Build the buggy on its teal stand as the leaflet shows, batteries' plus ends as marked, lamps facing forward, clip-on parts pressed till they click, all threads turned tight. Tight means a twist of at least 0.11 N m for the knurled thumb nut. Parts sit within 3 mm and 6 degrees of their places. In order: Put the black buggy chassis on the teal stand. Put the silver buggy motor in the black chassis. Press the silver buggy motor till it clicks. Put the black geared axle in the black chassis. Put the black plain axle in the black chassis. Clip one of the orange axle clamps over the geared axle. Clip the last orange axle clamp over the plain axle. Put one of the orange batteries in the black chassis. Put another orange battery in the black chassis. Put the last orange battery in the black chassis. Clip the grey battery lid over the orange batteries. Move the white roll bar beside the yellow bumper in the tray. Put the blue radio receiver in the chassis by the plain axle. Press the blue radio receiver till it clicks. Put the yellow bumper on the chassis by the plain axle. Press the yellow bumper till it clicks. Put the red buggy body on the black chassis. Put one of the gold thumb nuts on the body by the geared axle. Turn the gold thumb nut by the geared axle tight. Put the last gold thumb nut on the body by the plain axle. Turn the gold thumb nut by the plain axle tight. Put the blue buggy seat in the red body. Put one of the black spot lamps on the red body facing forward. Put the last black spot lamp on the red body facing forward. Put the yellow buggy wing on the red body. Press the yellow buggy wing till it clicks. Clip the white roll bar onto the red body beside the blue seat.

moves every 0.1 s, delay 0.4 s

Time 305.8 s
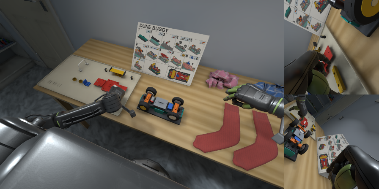C555 R591610320485585550427456552000t521544580i518548624m506543575r490540566l478539560e627578212 L462648343456588518462499407058t515503624i515404625m506457574r490459566l479461560e403607284 E522555

hold
L500500499
Lt500495500i500506500
hold
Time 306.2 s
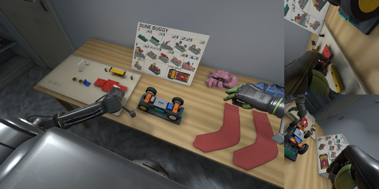C555 R591610320485585550427456552000t521544580i518548624m506543575r490540566l478539560e627578212 L462652344456588517463499407058t515503624i515404625m506457574r490459566l479461560e403608283 E522555

Li500506500
Lt500496500i500506500
Lt500496500i500506500
Lt500496500i500506500
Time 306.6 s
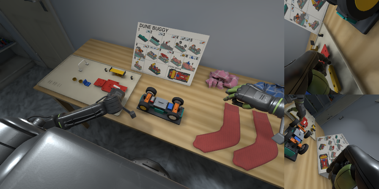C555 R591610320485585550427456552000t521544580i518548624m506543575r490540566l478539560e627578212 L462652344456588517463499407054t515501625i515407625m506457574r490459566l479461560e403608283 E522555

Lt500496500
Lt500487500i501512500m500500497r500500498l500500498
Lt501479500i502520499r500500497
Lt501478500i502521499m500500497l501500497
